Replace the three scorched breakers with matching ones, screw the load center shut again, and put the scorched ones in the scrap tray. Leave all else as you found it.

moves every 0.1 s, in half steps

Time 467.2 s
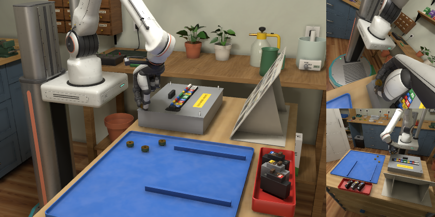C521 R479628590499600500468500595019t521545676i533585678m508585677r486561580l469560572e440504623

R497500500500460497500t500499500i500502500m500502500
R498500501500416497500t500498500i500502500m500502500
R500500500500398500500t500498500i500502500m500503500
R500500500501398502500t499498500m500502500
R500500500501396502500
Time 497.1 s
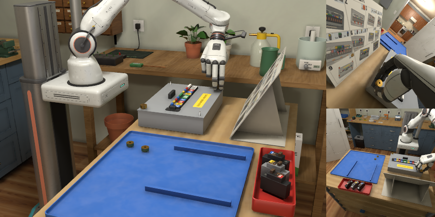C521 R560627648500600500477500403026t521543676i534590677m509591677r486561579l468559572e471516667

R496496498499402498500t499503500
R496496498499404498500
R496496498502404499500t498503500
R496498498502402499500t498504499
R496498498502404499500
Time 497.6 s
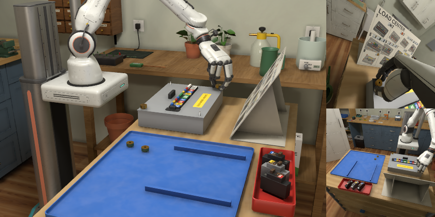C521 R560627648499600499571500429025t520544676i534590677m509591677r486561579l468559572e452502662

R494496500502412499500t501501500i500499501m500499501r500497515l502496513
R496496498502442496500t501498501i500497501m500497501
R499494496502472496500m500496501r500498512
R500496497502490496500i500494500m500495500
R499498498t501502500i500498500m500499500
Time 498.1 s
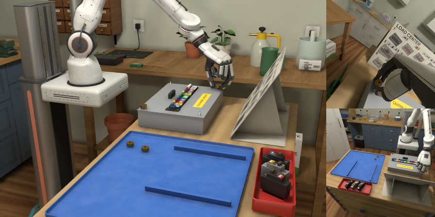C521 R560627648500600499592499460022t521543677i534586678m509586678r486557594l470555585e446499657

Rt501507499i499497499m500498499r500500498l500500498
Rt501512497i499495498m500496498r500500496l501500496
R497498500500506500500t501510497r500500496
R497498500501534502500t501509498r500500496l501501496
R499498498500564500500t501510497i499494498m499496498r500500496l501501496
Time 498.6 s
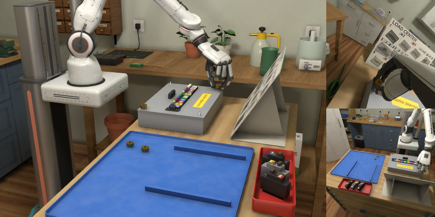C521 R559627648500600500583500445018t521546676i534585678m509585677r486557589l470556580e446499658

R499496498499584498500t502511497m499495498r500500496
R499496498497592500500t502512497i499494498r500501496l500501497
R500496497498598501500r500501496l500501497
R500496497498600501500m500498499r500501496l500501497
R500496497498600501500t503513497r500501496l500501497
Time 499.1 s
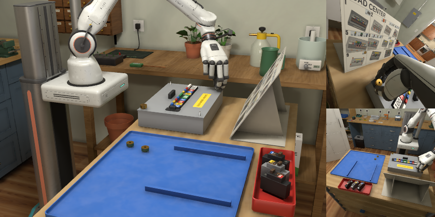C521 R559627648501600500510500401017t519545676i534584677m508583677r486558583l470557575e461507665

R500496497498600501500
R500496497500602503500r499502498l500501498
R499496496501602502500
R499496496501600502500
R499496496501600502500t505513496r500502499l500501499
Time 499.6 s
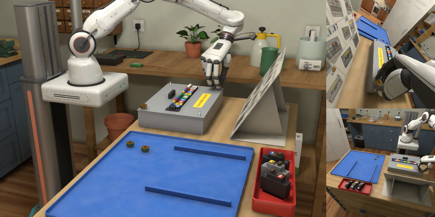C521 R559627648500600499425500434017t519546677i534584677m508584677r486560580l469559572e481527665

R499496496502602499500
R497496497502600499500t504512497
R497496497503570500500t502505499i499498499m500499499r500499500
R497496497503530500500t499499500i500499500m500499500l500499501
R497496497503478500500t500498500i500501500m500501500
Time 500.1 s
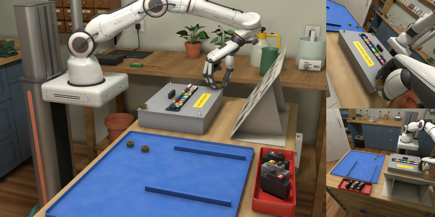C521 R560627648500600499401500486018t519545676i534585678m508584677r486560580l468559572e491541657

R497496497503432500500t500498500i500502500m500502500
R496496498500406500500t500498500i500503500m500503500
R496496498499400498500t500496500i500504500m500504500
R497498500500402500500t501496500i500505500m500505500r500500505l502497503
R497496500500404500500t502498500r500498505l502496505
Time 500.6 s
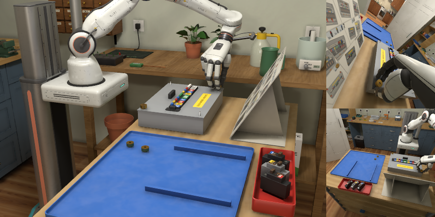C521 R560627648500600500439500421027t519541676i534589678m508589677r486560581l469558573e480525665

R497496500497402500500t502500500m501502501r500498510l501498508
R496496501499402498500l500500505
R496498501499402498500r500499506l501500503
R496496498499404498500l501500502
R496496498500404500500m500501500r500500503l501500502
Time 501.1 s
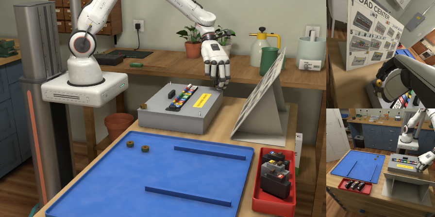C521 R560627648499600499536500407030t521540676i534591678m509591678r486557592l470555581e460507665

R496498498502404499500r500500502l500500503
R496498501503406497500
R496498501503408497500t500501500m500499500l500500502
R494496500500432497500t500505500i500496500m500495500
R496496495502464496500
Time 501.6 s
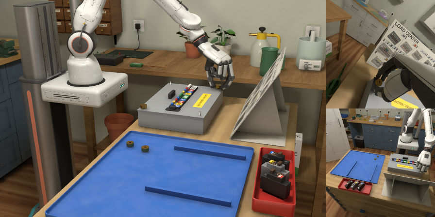C521 R559627648500600498590500457025t521543676i534589678m509589678r486557593l470555584e446499658

R499496498503486497500t500504500m500495500
Rt500504500i500496500m500495500
R499498498t500499500
Ri500496501m500500499
R499498498500502500500t500505499i499500500m499498499l501500499
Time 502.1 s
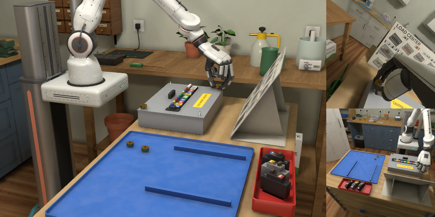C521 R560627648500600500592500460021t521544677i534585679m509586678r486557593l470555584e446499657

R496500498500524500500t501511497i499499499m499496498r500500496l501501497
R496500498500558500500t501512497i499499498m500495498l501501496
R499498498499580498500t501507498m500497499r500500496
R500496497497590500500t501507498i499496499r500500496l501501496
R500496497498596501500t501509498m500497499r500500496
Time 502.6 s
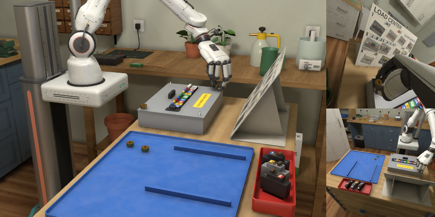C521 R559627648501600500551500414018t521546676i534586677m509583677r486557588l470557579e452502662

R500498497498598501500t501512497i499496499m500497499r500500496l500501497
R500498497498600501500r499501496l500501497
R500496497498600501500r499501496l500501497
R500496497498600501500t503513497r500501496l500501497
R499498496500600503500r500501497l500501497
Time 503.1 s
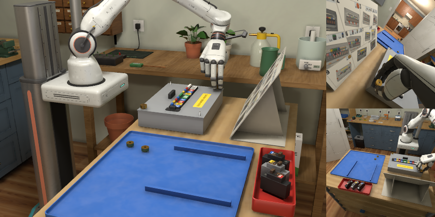C521 R559627648501600499469500405017t520546676i533585677m509583677r486558583l469558575e472517667

R499498496501602502500
R499496496503602500500r499502498
R499496496503600500500
R499498496503600500500
R497498497502580499500t502507498i500498499m500498499
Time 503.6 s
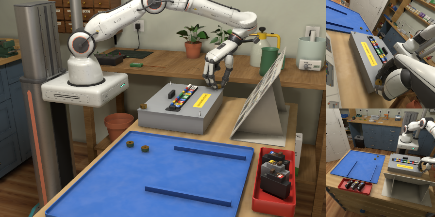C521 R560627648500600499402500478017t520547676i533586678m509584678r486560580l469559573e489538660

R497498497502542499500t500501500i500499500m500499500r500499500
R497496497503494500500t500499500i500501500m500501500
R496496495503444500500t500498500i500502500m500502500
R497498497500412500500t500498500i500502500m500503500
R496496498500402500500t500498500i500503500m500503500
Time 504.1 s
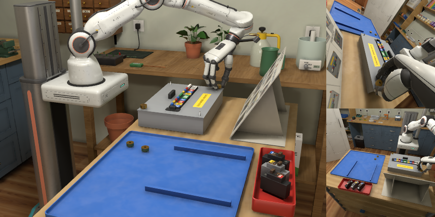C521 R560627648500600500417500445023t520543677i534588678m509587678r486559580l469559573e487534662

R497496500498402501500t501496500i500504500m500506500r500500504l500499502
R497496500497402500500m500505500r500499505l501497507
R497496500499404498500r500502507l500499506
R497496500500404500500t501500500r500499508l500499503
R497496500500404500500t501501500l500500502
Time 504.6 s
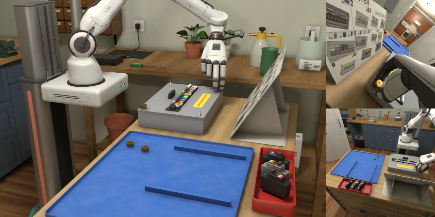C521 R560627648499600500494500400031t521540677i534591678m509592678r486558589l469557579e470514667

R496496501499402498500r500498505l501500502
R494496500500404497500r500500503l501500502
R496498498502404499500r500500502l501500502
R497498500502404499500l500500502
R496498501503406497500l500500502
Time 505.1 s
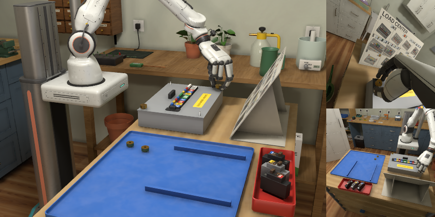C521 R560627648499600499576500434029t522541677i534591678m509592678r486557593l469557582e451501661

R494498500502422496500t499505500i500497501m500495500l501499503
R496496495502456496500t499505500
R497498497502482499500t499505500i500496500m500495500
R499498496502494499500t500505500i500494500m500495500
Rt500502499i500498499m500499499
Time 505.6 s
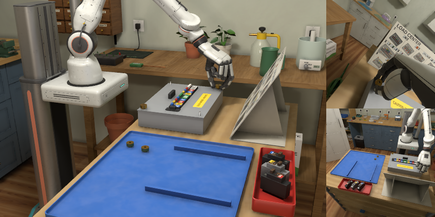C521 R559627648500600499592500461019t522546677i534586678m509586678r486557593l470556584e446499657

Rt500507498i499497499m500498499r500500498l500500498
Rt500512496i499496498m500497498r500500496l500500496
R499498498500516500500t500508498i499497499m500498499r500500496l501500496
R499498498500548500500t500509498i499496499m500498499r500500496l501501496
R499498498499574498500t500510497i499495499m500497499r500500496l501501496
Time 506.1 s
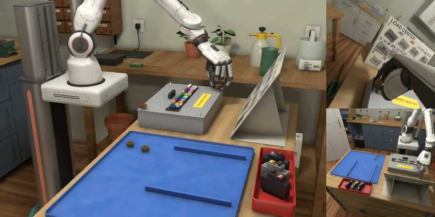C521 R559627648500600500584500446018t521547676i534586678m509585677r486557589l470556580e447499658

R500496497499588498500t501511497r500501496
R500496497497596500500r500501496l500501497
R500496497498598501500t501513497i499495499m500497499r500501496l500501497
R500496497498600501500r499501496l500501497
R499496496498600501500
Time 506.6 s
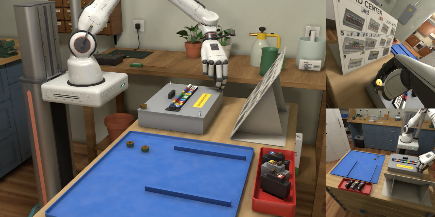C521 R560627648501600500502500400017t520546677i533584678m509584677r486558582l470558574e463509666

R499498496498600501500t503514496i499496498r499501497l500501498
R499498496501602502500
R499496496501600502500
R497496497501600502500r500502499l500501499
R497498497501600502500
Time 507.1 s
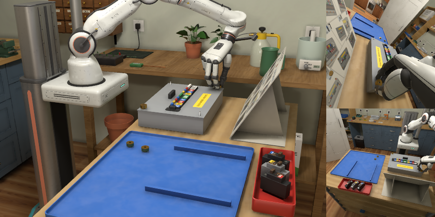C521 R560627648501600499420500440017t520546677i533585677m509584677r486560580l469560572e483529665

R497498497503600500500
R497496497503592500500t503510497i500497499m500498499
R497496497503556500500t501503500i500499500m500499500
R497496497502510499500t500499500i500501500m500501500r500499500
R497496497502458499500t500498500i500502500m500501500
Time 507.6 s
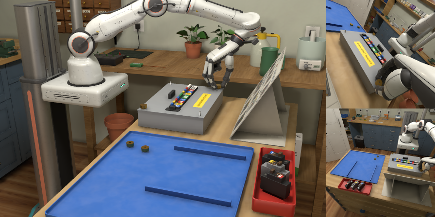C521 R560627648500600499402500483019t519545677i534586678m509585677r486560580l469560572e490541658

R497498497503418500500t501498500i500502500m500502500
R496498498500402500500t501498500i500503500m500503500
R496496498500402500500t500496500i500504500m500505500r500499503l500499502
R496496501498402501500t500497499i500504500m500505500r500499506l501497507
R497496500497402500500r500499504l501498505
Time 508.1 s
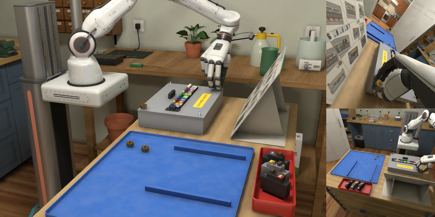C521 R560627648500600500454500411029t520540676i534591678m509591677r486558584l469558576e478523666

R497496500499404498500t501500500r500499508l501498507
R497496500499404498500r500499506l500500504
R496496501499402498500r500499506l500500504
R496496501500404500500t500501500r500500503l500500502
R496496498502404499500r500500503l501500502
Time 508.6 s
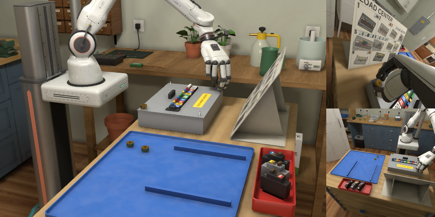C521 R560627648499600499534500406030t521540677i534591678m509592677r486557592l469557582e459506665

R497498500502404499500l501499501
R494498500502406499500i500501500l501499501
R494498500503416497500t500503500i500498500m500498500l501499501
R496498498502446496500t500504500i500496500m500496500
R499496496502474496500t500504500
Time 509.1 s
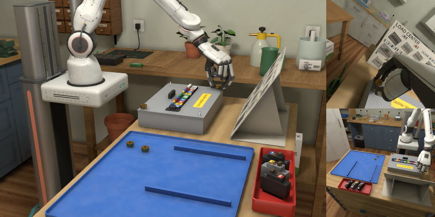C521 R559627648499600499590500457025t522543677i534590678m509590677r486557594l470556584e446499658

Rt500504500i500496500m500496500
Rt500504500i500496500m500496500
Rt499499500i500496500m500496500
Rt500503499i499500500m500501500
R497500500500508500500t500508498i499499499m500499499r500501497l500500498
